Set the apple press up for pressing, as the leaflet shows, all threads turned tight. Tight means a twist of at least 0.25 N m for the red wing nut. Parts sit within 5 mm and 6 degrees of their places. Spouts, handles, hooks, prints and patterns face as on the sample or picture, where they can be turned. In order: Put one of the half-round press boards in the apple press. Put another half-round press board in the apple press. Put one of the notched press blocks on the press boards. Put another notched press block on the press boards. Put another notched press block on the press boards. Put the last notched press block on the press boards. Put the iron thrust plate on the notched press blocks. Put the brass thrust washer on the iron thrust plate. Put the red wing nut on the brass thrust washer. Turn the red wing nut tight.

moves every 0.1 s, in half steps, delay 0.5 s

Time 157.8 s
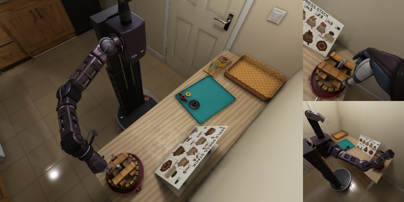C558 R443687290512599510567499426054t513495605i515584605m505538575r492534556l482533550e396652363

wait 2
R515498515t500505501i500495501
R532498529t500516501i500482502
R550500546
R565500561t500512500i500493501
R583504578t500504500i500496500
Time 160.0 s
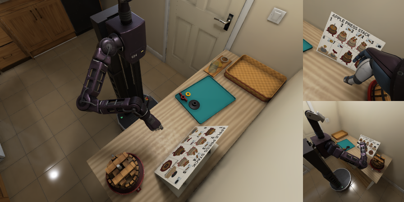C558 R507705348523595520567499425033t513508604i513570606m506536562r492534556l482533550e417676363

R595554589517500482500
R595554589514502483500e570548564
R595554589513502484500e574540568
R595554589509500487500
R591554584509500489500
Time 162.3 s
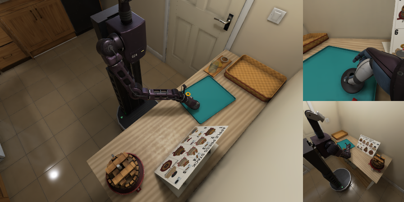C558 R574745409555568548566500425033t513508604i513570606m506536562r492534556l482533550e468704404

R503544504e515492502
R501540503e516492504
R501532503e515494506
R501524503e512494507
R501512503e509496505
R500504500e502498501
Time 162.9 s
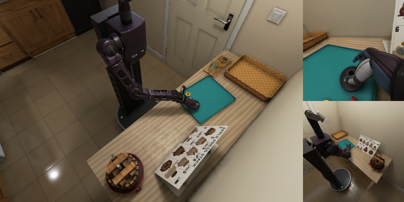C558 R574751409555568548566500425033t513508604i513570606m506536562r492534556l482533550e470703404

hold
hold
hold
Rt500513500i500489500
hold
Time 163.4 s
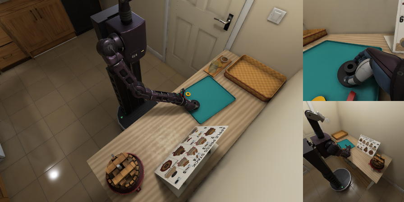C558 R574757409555568549566500425033t513508604i513570606m506536562r492534556l482533550e473702405

Rt500512500i500488500
Rt500502499i500497499
Rt500508498i501490497m500500498r500500498l500500498
Rt501516496i502482495m500500497
Rt502520495i503480494r500500497l501500498
Rt502521494i503480494m500500497l501500498
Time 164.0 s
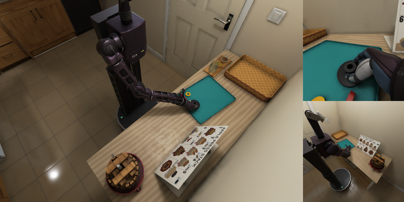C558 R574757409555568548566500425020t513517605i512562606m506536562r492534556l482533550e473702405

Rt502522494i503480494m500500497r500500498
Rr500500498l500500498
Rm500500497r500500498l500500498
hold
Rt502521494m500500497r500500498l500500498
R499496502
R499480502e492500486
R500458500m500501499r500501498l500501499e486496472
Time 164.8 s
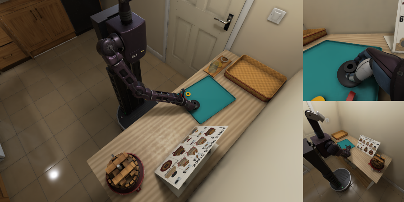C558 R574757409555568548566500425018t513518604i513560605m506537556r492533551l482533546e473702405

R496430498499502497500e477496460
R489410491501506498500
R469404474501510498500
R450410454500512500500
R427424434500516500500m500500499r499501499l500501499
R412434419500518500500
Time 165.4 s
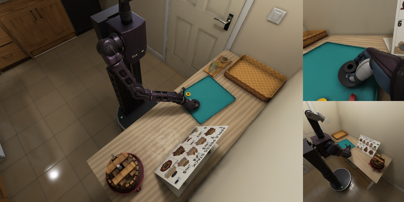C558 R574750409555568548566500424018t512518604i513560605m506537553r492534548l482534544e470702400

R405442411501520498500
R404442408501522498500
R406442409498524499500e411478458
R406444409498524499500e413470459
R406444409500524500500e416464462
